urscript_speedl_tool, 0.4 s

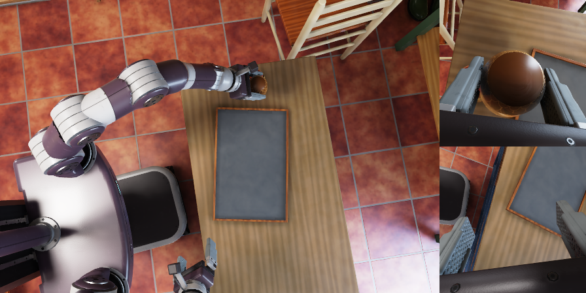R -54 1117 -165, 2 82 58, 77 -38 51, 94. L 135 1243 337, 69 72 8, 11 0 -99, 64. Base. Camera 1416, 1 99 11, 100 -1 0

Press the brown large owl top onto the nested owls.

speedl(in_tool([0.001, 0.001, 0.001, 0.00, 0.00, 0.00]), a=5) # right
rq_move(0) # right
speedl(in_tool([-0.006, -0.117, 0.042, 0.00, 0.00, 0.00]), a=5) # left
rq_move(107) # left
set_base([0.000, 0.000, 0.000])
